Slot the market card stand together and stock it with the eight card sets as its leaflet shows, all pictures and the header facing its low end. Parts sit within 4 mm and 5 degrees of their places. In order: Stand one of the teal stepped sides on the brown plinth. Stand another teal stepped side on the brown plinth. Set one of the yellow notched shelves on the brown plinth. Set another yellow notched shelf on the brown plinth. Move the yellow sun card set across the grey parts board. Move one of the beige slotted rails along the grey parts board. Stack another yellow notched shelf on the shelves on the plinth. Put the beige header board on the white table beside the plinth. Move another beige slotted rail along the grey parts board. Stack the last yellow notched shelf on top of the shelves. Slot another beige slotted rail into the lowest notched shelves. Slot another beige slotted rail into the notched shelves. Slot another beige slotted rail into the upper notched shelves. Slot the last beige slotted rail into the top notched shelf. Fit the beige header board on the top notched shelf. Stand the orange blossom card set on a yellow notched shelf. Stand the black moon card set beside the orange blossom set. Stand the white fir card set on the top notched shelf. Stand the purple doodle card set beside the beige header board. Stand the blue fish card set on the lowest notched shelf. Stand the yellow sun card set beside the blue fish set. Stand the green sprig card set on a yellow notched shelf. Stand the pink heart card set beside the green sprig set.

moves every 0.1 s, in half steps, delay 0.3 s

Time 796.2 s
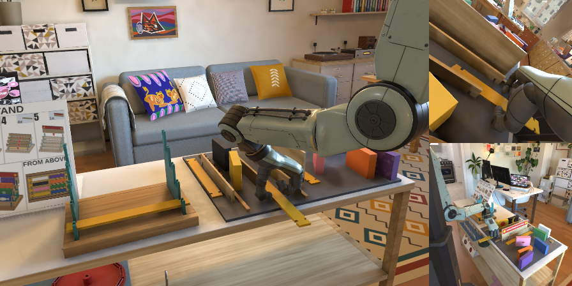C520 R536612446500600500596500530018t522530628i523583630m508553589r486548580e562533370

Rt500502500i500496500
Rt500503500i500496500
Rt500501500i500500501
Rt501503499i501496499m500500499r500500499
Rt501507497i501492496m500500496r500500496
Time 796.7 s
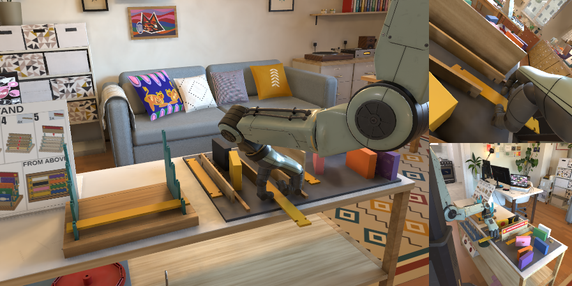C520 R536612446500600500596500530013t522533629i523578631m508553589r486548580e562533370

Rt501510496i502489495
Rm500500496r500500496
Rt501512496i502488495m500500496r500500497
Rr500500497
Rm500500496r500501497
hold
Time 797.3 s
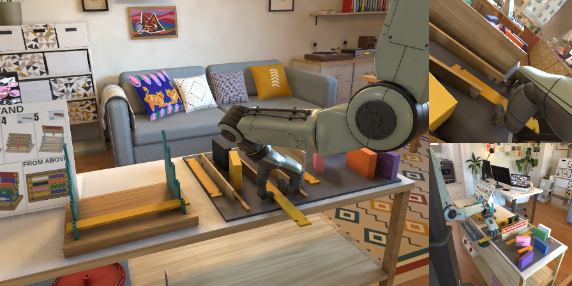C520 R536612446500600500596500530012t522533629i523578631m508553584r486548574e562533370

R500500500m500500496r500501497
R505492497
R507482496m501500497r500501497
R507468498t501512495m500501498
R507458498
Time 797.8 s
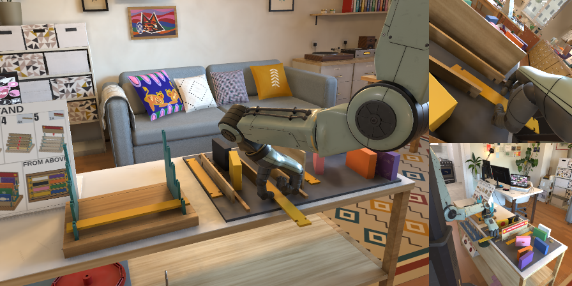C520 R537611446500600500596500530012t522533630i523577631m508553578r486550570e563533369

R505460497m500501499r500501499
R502468499
R502482501
hold
hold
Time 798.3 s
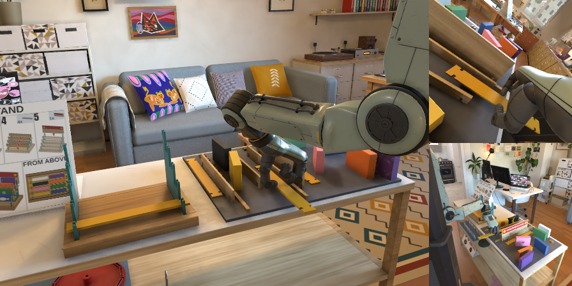C520 R538602445500600500596500530013t522533630i523577631m508554576r486551568e565533366

hold
R498476499500496500500
R496450499502488501500
R488430497502482501500
R479418494502474501500
R463414491502468501500
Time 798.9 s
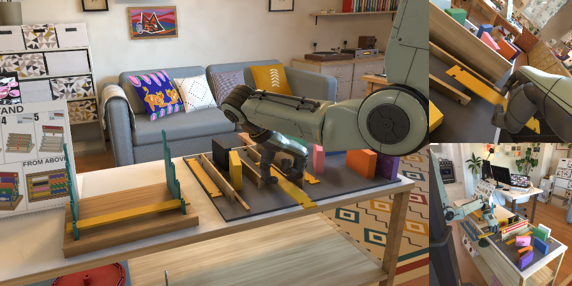C520 R538597445500600500595500532013t522533630i523577631m508554576r486551568e566534365

R448418487504464501500
R432432484502460501500
R420448483498458499500
R410464480496456501500
R404476480496452501500
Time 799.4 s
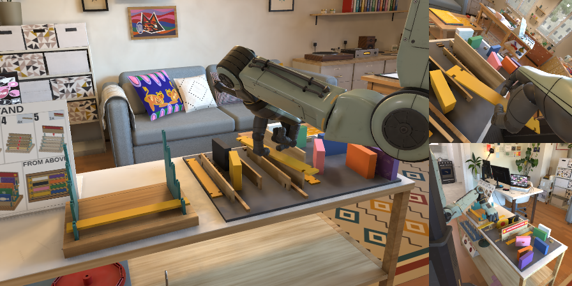C520 R528575443499600503581499558013t522533630i523577631m508554576r486551568e568534362

R402486480496452499500
R400494479496452499500
R400500479496450501500
R400504479495450503500
R400504477497452503500
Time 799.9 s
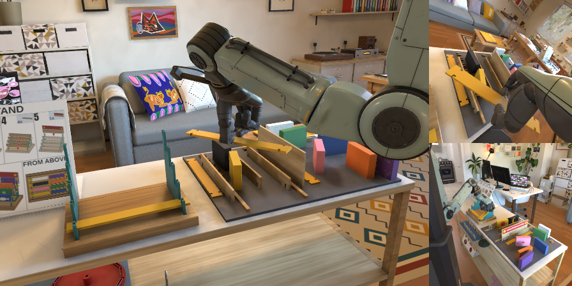C520 R502567437500600500549500587013t522533630i523577631m508554576r486551568e560533365

R400504477499452504500
R400504479499454504500
R402506480499458504500
R402512478499460504500
R404516478499464504500
